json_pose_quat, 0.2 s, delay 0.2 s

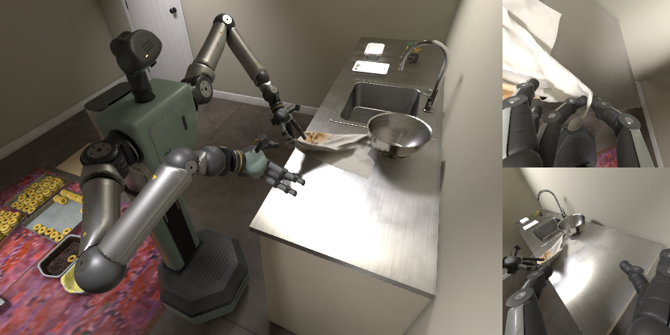R 552 -4 1243, 54 73 -42, 74 -65 -18, 105, tips 0 -62 146, 23 103 129, 0 60 147, -23 103 129. L 444 364 1025, 63 -46 -63, -14 -86 49, 0, tips 0 13 145, 23 -77 145, 0 -4 147, -23 -77 145. Camera 788 -583 1795, -38 63 -67, 89 45 -8
{"right": {"position": [0.552, -0.004, 1.243], "rotation": [0.290, -0.785, -0.303, -0.456], "gripper": 0.105, "thumb": [0.000, -0.062, 0.146], "index": [0.023, 0.103, 0.129], "middle": [0.000, 0.060, 0.147], "ring": [-0.023, 0.103, 0.129]}, "left": {"position": [0.444, 0.364, 1.025], "rotation": [0.265, 0.901, 0.022, 0.342], "gripper": 0.000, "thumb": [0.000, 0.013, 0.145], "index": [0.023, -0.077, 0.145], "middle": [0.000, -0.004, 0.147], "ring": [-0.023, -0.077, 0.145]}}

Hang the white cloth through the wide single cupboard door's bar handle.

{"right": {"position": [0.576, -0.042, 1.156], "rotation": [0.358, -0.808, -0.202, -0.423], "gripper": 0.080, "thumb": [0.000, -0.053, 0.146], "middle": [0.000, 0.043, 0.147]}, "left": {"position": [0.366, 0.345, 0.976], "rotation": [0.368, 0.867, 0.077, 0.328], "thumb": [0.000, -0.008, 0.135], "middle": [0.000, 0.027, 0.128]}}
